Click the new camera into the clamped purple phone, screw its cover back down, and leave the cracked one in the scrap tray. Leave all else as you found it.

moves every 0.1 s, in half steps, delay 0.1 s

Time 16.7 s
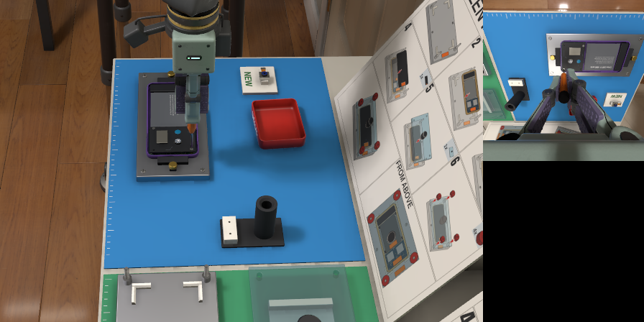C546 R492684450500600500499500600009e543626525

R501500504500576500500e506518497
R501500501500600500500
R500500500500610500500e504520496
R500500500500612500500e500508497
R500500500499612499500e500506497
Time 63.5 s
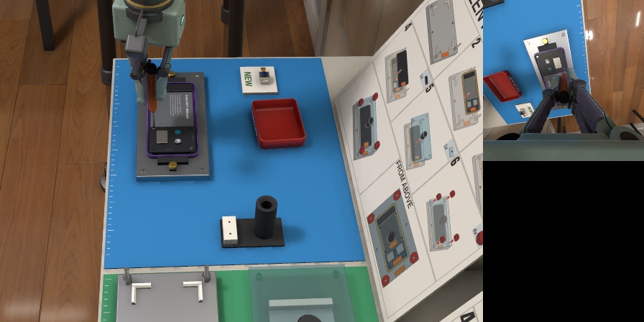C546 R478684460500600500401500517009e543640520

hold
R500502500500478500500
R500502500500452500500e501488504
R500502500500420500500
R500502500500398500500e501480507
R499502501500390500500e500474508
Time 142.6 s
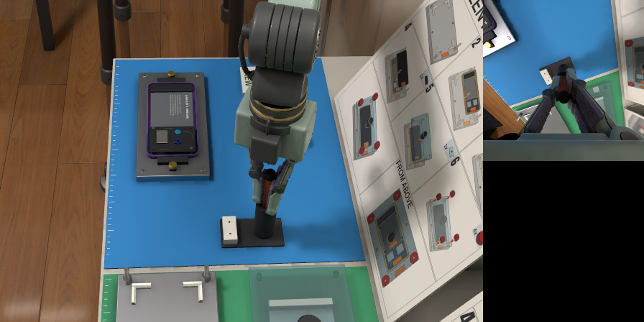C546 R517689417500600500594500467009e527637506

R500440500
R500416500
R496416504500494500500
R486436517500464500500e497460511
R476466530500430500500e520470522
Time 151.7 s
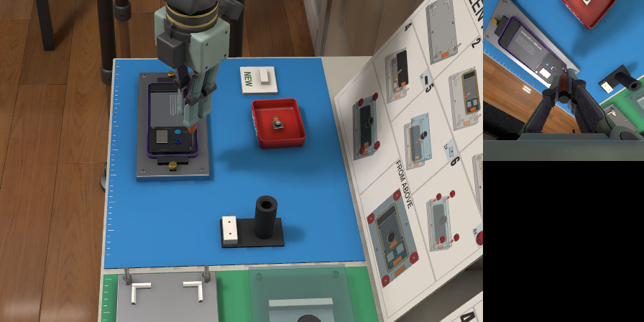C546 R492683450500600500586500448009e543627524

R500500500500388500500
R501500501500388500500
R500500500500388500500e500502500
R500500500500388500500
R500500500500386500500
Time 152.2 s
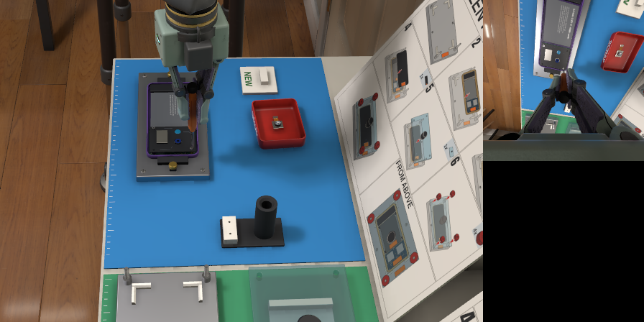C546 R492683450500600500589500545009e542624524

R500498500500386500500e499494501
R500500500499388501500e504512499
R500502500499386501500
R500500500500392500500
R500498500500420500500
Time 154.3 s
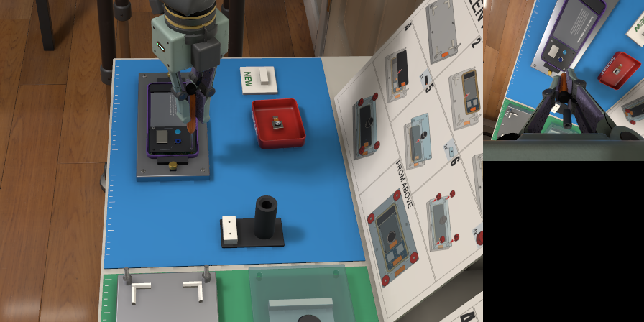C546 R491684450500600499593500537009e544634523

R500504500501616501500
R499504501500614500500e501518496
R499504501500614500500
R500504503500614500500e503512500
R501504501501616501500
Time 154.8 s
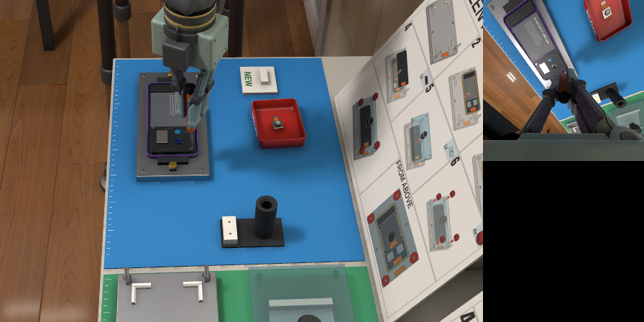C546 R491684450500600500581499441009e545638522

R501504501501616501500
R500504500503614500500e500514497
R500504500500614500500e501502501
R500504500500618500500e500486503
R500504500500614500500e501490504
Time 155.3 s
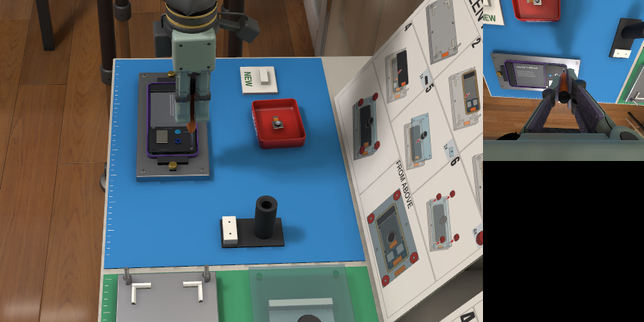C546 R492684450500600500492500400009e545640522

R500504500501614501500
R500504500501614501500e500512497
R500504500501616501500
R500504500500616500500e501502501
R500504500500610500500e499484501
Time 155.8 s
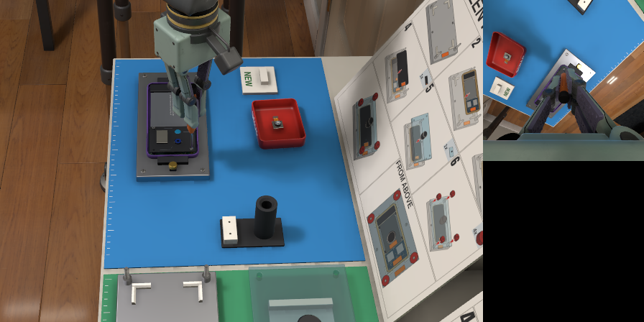C546 R492684450500600499411500454009e545641521

R500504500500580500500
R500502500500548500500e499494499
R500498500503522500500
R500496500501504501500
R499494499500480500500
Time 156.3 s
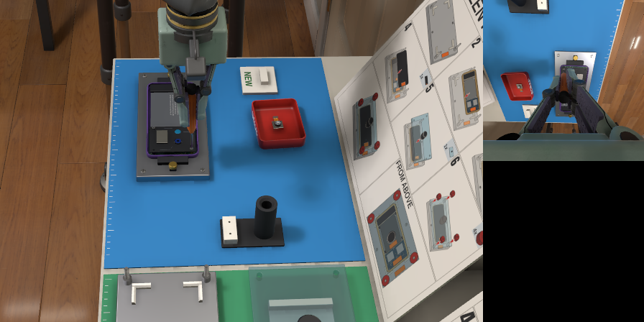C546 R492684450500600500400500492009e545639522

R499496499500454500500e496490499
R500498497500424500500
R500500497500402500500e499482504
R500500500500390500500
R500500500500388500500e499480504
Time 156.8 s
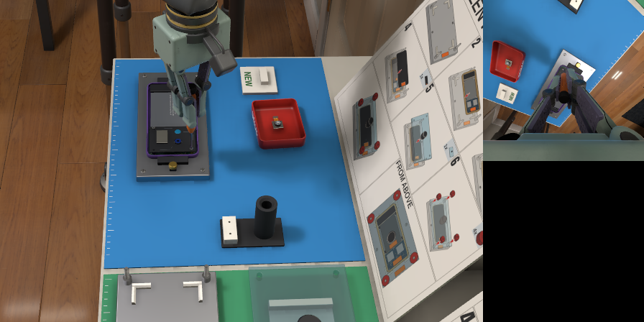C546 R492683450501600500429500430009e544635522

R500500500499386501500
R500498500499388501500e499476507
R500500500500388500500
R500500500500388500500e496478504
R500500500500388500500
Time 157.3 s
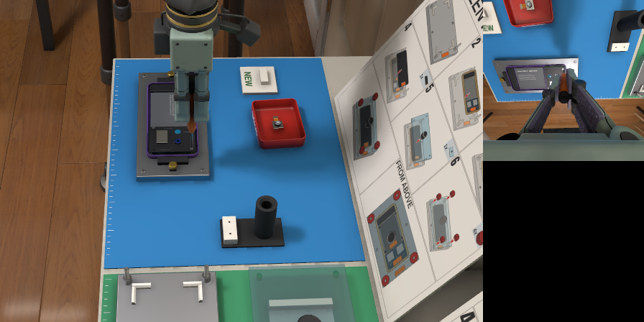C546 R492684450500600500522500402009e544630523

R500498500500388500500
R500500500500386500500
R500500500500386500500
R500500500499386501500e497480506
R500500500499388501500
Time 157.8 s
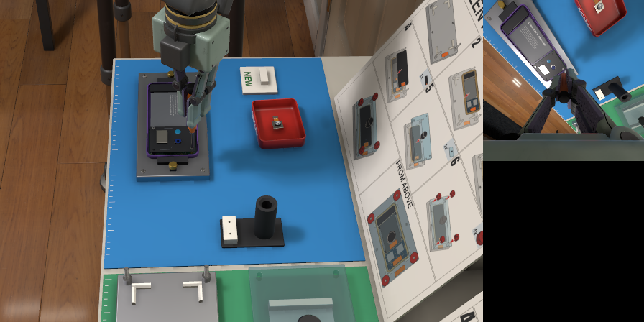C546 R492683450500600500594500466009e543627524

R500500500500386500500
R500500500500388500500e500500500
R500500500500386500500
R500500500499386501500
R500498500499386501500
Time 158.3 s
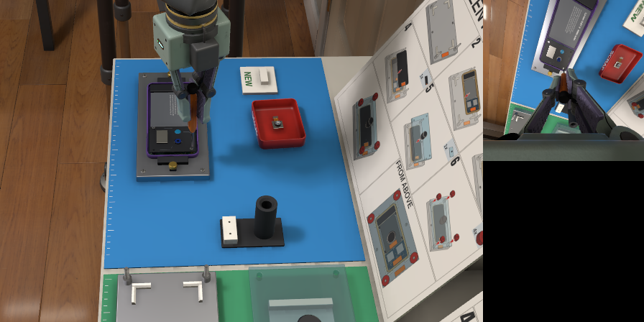C546 R492684450500600500578500563009e542624525

R500500500500388500500e500500500
R500500500500386500500e503510497
R500500500500392500500
R500500500500422500500
R500500500500454500500
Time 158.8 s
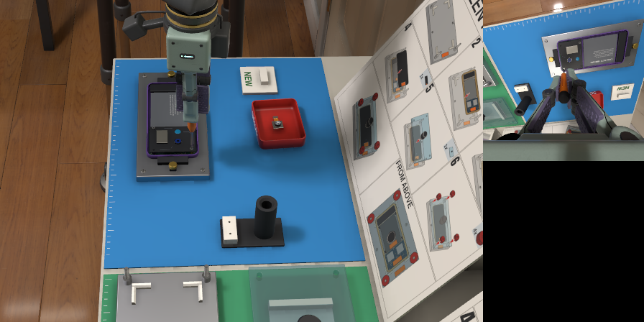C546 R492683450500600500498500600009e542624525

R500504500500480500500
R500508500
R500506500500498500500
R500506500
hold
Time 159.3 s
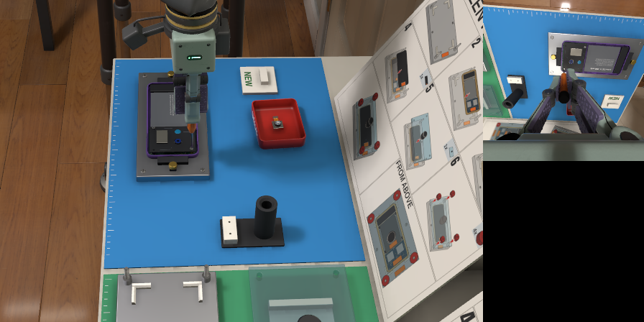C546 R492684450500600500488500599009e542624525

hold
R500502500
R500498500
hold
R499498501
R499502501
R500506500e499496501
R500506500
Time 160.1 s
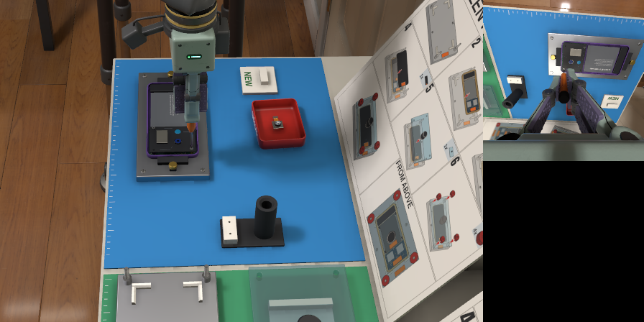C546 R492684450500600500488500599009e542623525

hold
hold
R500504500501522501500
R500504500501548501500
R500504500501578501500e504518496
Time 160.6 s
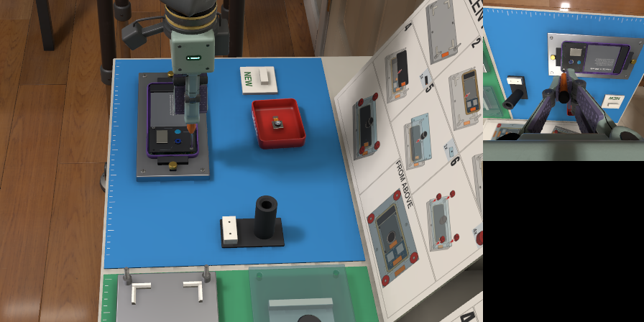C546 R492684450500600500498500600009e543625524

R499504501500602500500
R499504501500612500500
R499504501500614500500e504526493
R500504500501614501500
R499504501501614501500e503522494
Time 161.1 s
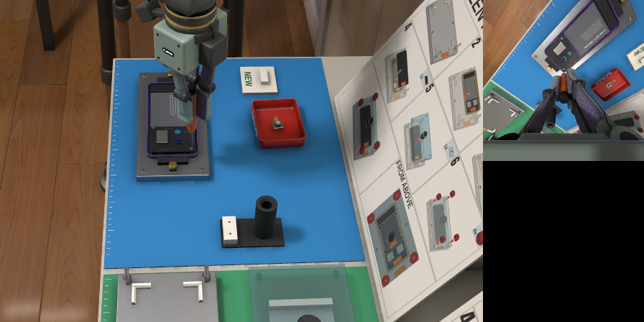C546 R491684450500600500578500563009e544630523

R499504501500614500500
R499504501500616500500e501522493
R499504501501614499500
R499504501501614501500e501518496
R500504500501612501500
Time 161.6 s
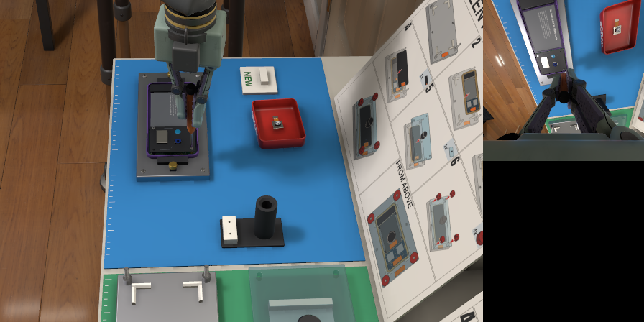C546 R491684450501600500595499468009e544635522

R501504501501616501500
R501504501500614500500e501520496
R501504501500616500500
R501504501500616500500e503514500
R500504500501614501500
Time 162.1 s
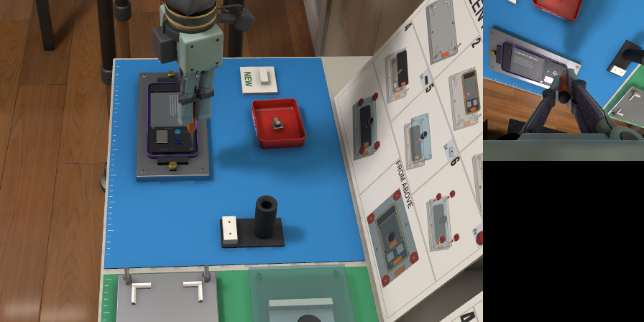C546 R492684450500600499523499403009e545640522

R500504500501614501500e500512497
R500504500500614500500e499496499
R500504500500616500500e500484503
R500504500500616500500e501490504
R500504500501616501500
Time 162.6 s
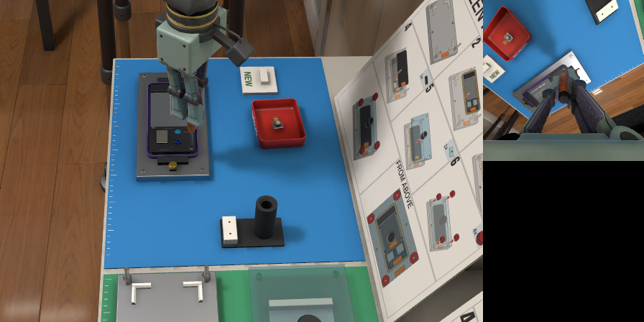C546 R492684450500600500431500428009e545639522

R501504499503610500500
R500504500503580500500e499510496
R500502500500548500500
R500500500500522500500
R500496500501504501500
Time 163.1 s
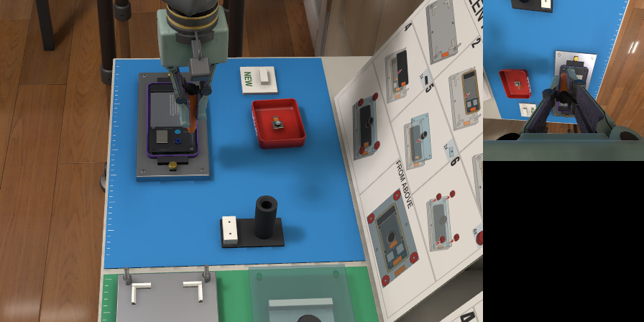C546 R492684450500600499400500490009e545641521

R499494499500480500500
R499496499500454500500
R499498499500424500500e499488501
R499500499500402500500
R500500500500390500500e500480506
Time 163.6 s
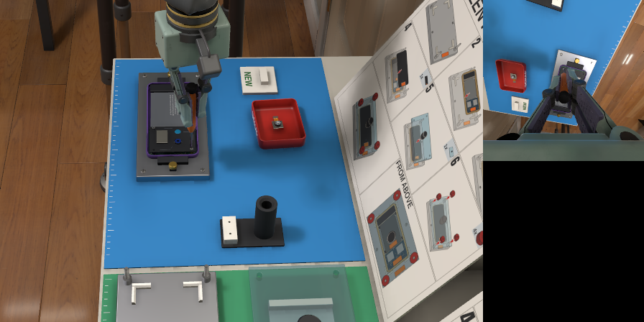C546 R492684450500600500412500453009e545639521

R500500500500388500500
R500500500500388500500e500480506
R500500500500388500500
R500498500500386500500
R500500500500386500500e499482504
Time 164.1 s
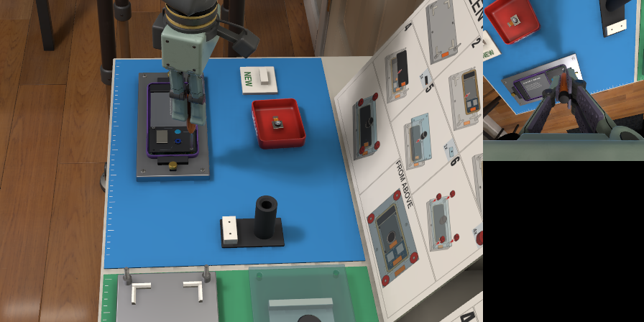C546 R492684450500600500493500400009e544635522

R500500500500388500500
R500500500500386500500e499476507
R500500500499388501500
R500500500500388500500
R500498500500386500500
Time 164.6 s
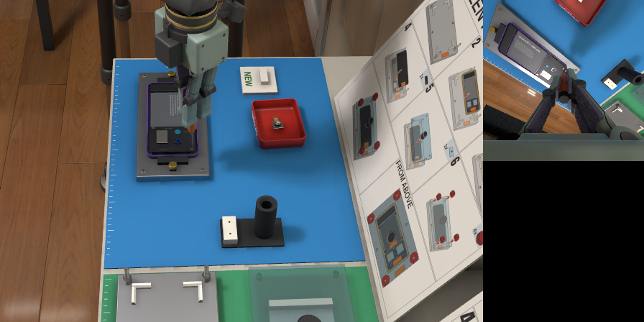C546 R492684450500600500580500441009e544630523

R500500500500388500500
R500500500500388500500e497480506
R500500500500386500500
R501498499500386500500e493470507
R500500500500388500500
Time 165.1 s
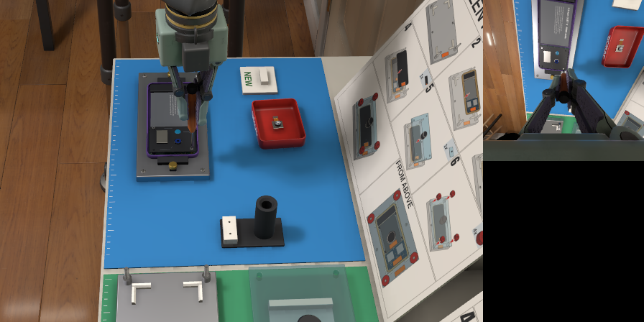C546 R492684450500600500593500536009e543626524

R500498500500386500500
R500500500499386501500e500496503
R500500500499388501500e506514500
R500500500500392500500
R500500500500422500500
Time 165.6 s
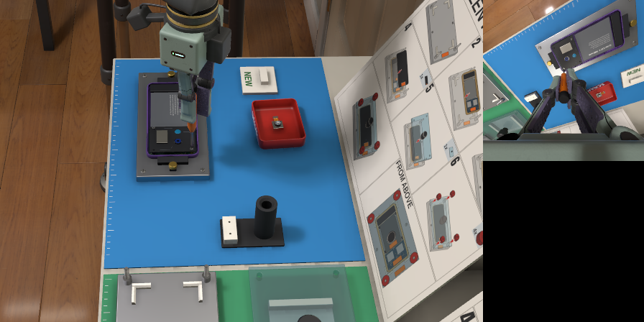C546 R492684450500600500519500598009e543624525

R500500500500454500500
R501504501500478500500
R500508500
hold
R500504500
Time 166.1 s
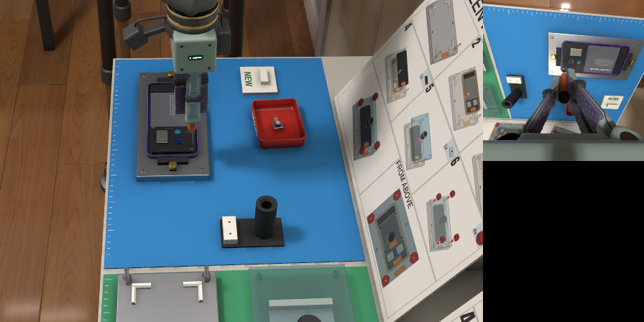C546 R492684450500600500488500599009e542624525

hold
hold
R500504500500522500500
R500504500500550500500
R500504500500580500500e504516496
R497504500500600500500
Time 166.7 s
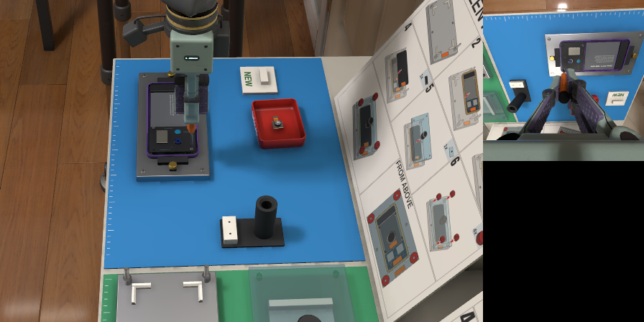C546 R492684450500600500511500599009e543626524

R497504500500610500500
R497504500500614500500e503526491
R500504500501616501500
R500504500500618500500e504522496
R499504501500616500500
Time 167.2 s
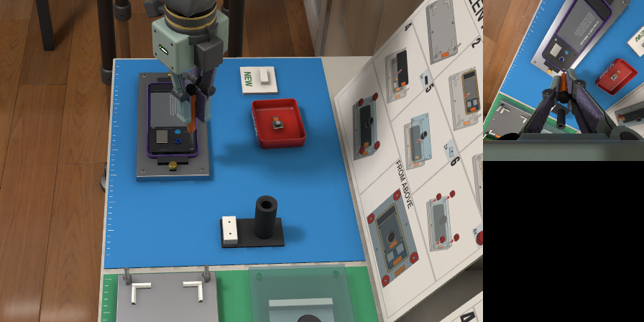C546 R491684450500600500588500547009e544632523

R499504501500614500500e503520497
R499504501501612501500
R501504501501614501500e503520497
R501504501501618501500
R500504503500616500500e503520497
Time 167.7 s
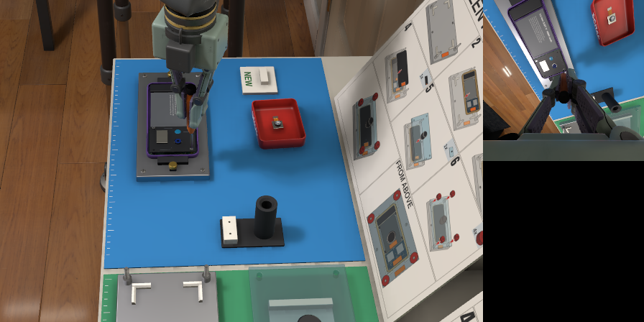C546 R491684450500600500586500450009e545637522

R500504503500614500500e503514500
R501504501501614501500
R501504501501616501500e500520494
R500504500501614501500
R500504500500614500500e500512497
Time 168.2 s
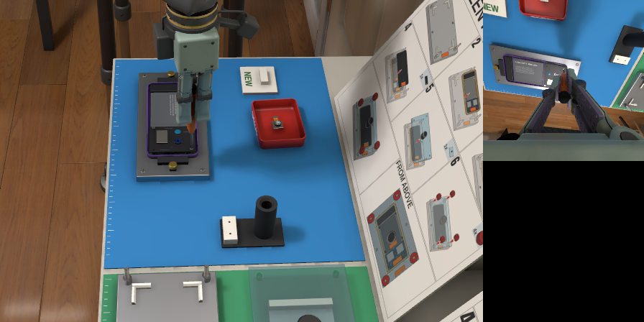C546 R492684450500600500503500400009e545641521

R500504500500614500500e499486501
R500504500500616500500e501478507
R500504500501616501500
R501504499501614501500e501514499
R501504499501608501500
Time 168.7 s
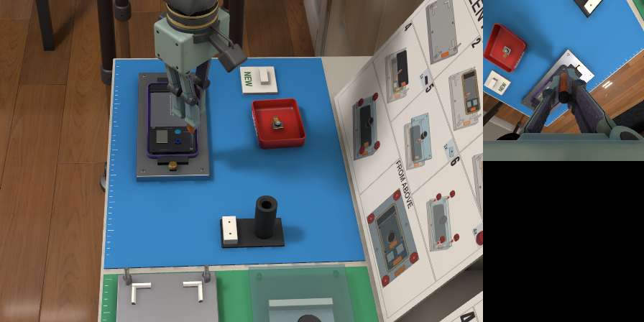C546 R492684450500600500417500444009e545640522

R500504500500580500500
R500502500500550500500
R500498500500522500500
R500496500501504499500
R499494499501480499500e497486500
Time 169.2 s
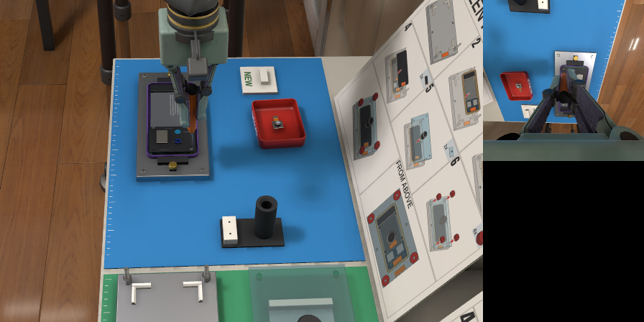C546 R492684450500600500400500491009e545642521

R497496497500454500500
R499498499500422500500
R499500499500400500500e500488503
R500500500500392500500
R500500500499386501500e501480507
